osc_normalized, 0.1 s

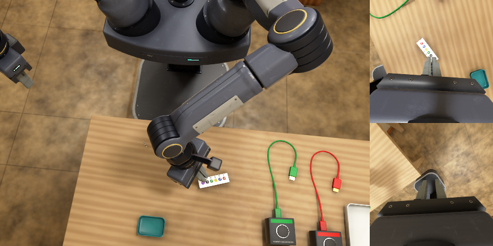R 400 -320 1033, 0 0 -100, -51 -86 0, 20. L 550 116 862, 15 39 -91, 91 -41 -3, 2. Camera 709 87 1672, -35 -4 -94, -10 99 0

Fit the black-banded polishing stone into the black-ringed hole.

[0.000, 0.000, 0.000, 0.000, 0.000, 0.000, 0.63, -0.003, 0.010, -0.032, 0.028, -0.005, -0.014, 1.00]
